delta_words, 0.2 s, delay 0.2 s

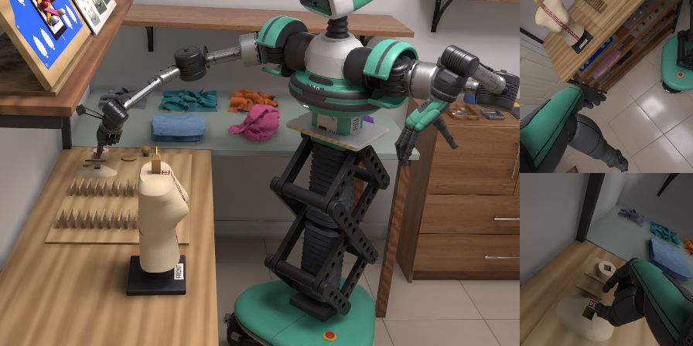R -473 830 1950, -27 96 6, -13 -10 99, 10, tips 15 29 125, 15 65 125, 6 44 74, -10 40 66, -21 39 60. L 424 548 1390, 36 93 -1, 93 -36 -3, 96, tips 15 12 123, 21 -106 124, 4 -106 125, -13 -107 122, -28 -104 102. Base. Camera 910, 2 41 91, 100 -6 0

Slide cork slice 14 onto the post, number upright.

R left 4 down 11 away 4 cw 4 tipleft 1 open 1t500500500i500500500m500500499r500500499l500500500 L right 0 B500500500
